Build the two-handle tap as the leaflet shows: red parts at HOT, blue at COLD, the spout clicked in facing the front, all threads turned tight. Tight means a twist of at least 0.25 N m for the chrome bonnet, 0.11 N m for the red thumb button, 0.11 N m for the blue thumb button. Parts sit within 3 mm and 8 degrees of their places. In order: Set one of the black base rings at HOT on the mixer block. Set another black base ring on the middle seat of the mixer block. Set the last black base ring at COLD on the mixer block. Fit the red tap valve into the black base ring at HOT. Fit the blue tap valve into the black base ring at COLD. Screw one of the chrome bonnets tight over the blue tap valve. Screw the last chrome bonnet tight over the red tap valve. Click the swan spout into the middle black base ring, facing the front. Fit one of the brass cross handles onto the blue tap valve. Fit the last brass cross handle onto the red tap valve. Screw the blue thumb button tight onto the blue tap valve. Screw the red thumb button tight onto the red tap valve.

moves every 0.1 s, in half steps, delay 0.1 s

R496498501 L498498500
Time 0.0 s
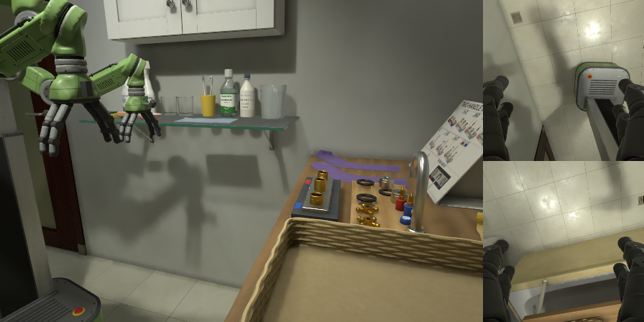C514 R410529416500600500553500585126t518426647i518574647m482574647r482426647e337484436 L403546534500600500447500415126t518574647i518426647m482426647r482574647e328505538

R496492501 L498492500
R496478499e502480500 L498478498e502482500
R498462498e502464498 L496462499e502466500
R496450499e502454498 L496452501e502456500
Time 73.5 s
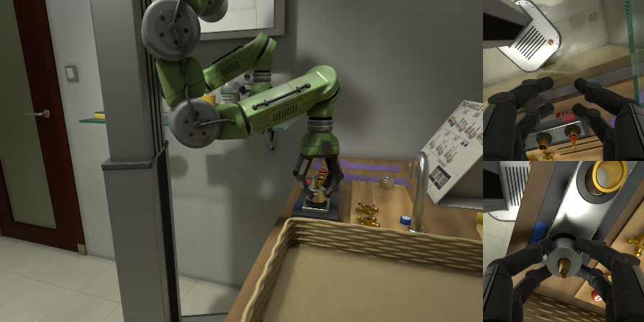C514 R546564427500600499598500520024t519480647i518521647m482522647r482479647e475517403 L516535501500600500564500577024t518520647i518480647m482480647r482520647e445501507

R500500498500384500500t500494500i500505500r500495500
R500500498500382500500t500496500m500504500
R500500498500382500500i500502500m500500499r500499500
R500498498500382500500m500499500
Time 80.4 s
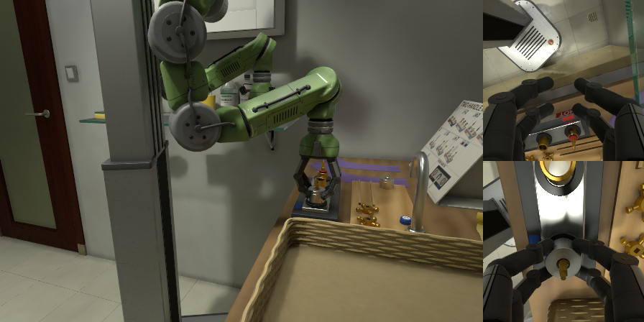C514 R547564427500600500595500467020t519482646i518518646m482519646r482481646e475518403 L516535501500600500564500577024t518520647i518480647m482480647r482520647e445501507

R500498500500416500500t500498500i500502500m500502500r500499500
R500500500500398500500t500498500i500502500m500502500r500499500
R498500500500388500500t500497500i500503500m500503500r500498500
R498500500500386500500
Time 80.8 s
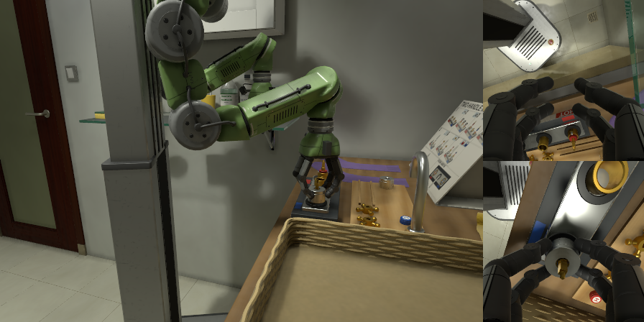C514 R547564427500600500597500524026t519479646i518521646m482521646r482477646e475518403 L516535501500600500564500577024t518520647i518480647m482480647r482520647e445501507

R500500500500388500500
R500500500500386500500i500502500
R498500498500386500500t499499500m500501500
R500500500500388500500i500502500r500499500
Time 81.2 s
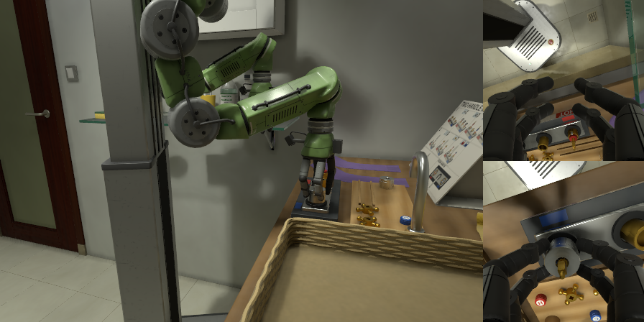C514 R547564427500600500547500588030t519477646i518523646m482523646r482476646e475516403 L516535501500600500564500577024t518520647i518480647m482480647r482520647e445501507

R500500500500388500500t500499500m500501500
R500498500500388500500m500501500r500499500
R498498498500386500500t500499500
R498500498500388500500
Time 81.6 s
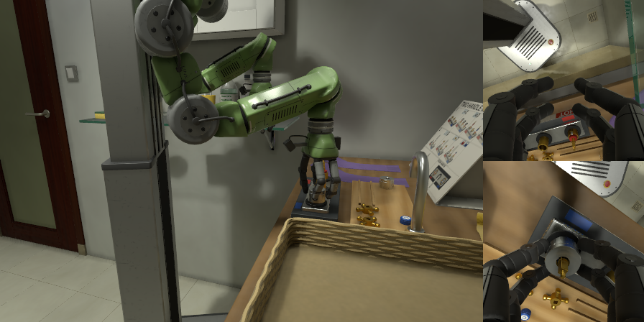C514 R547564427500600500466500594033t519476646i518525646m482524646r482475646e475515403 L516535501500600500564500577024t518520647i518480647m482480647r482520647e445501507

R498500500500388500500
R500500500500388498500
R500500500500386498500m500501500
R500500500500386500500
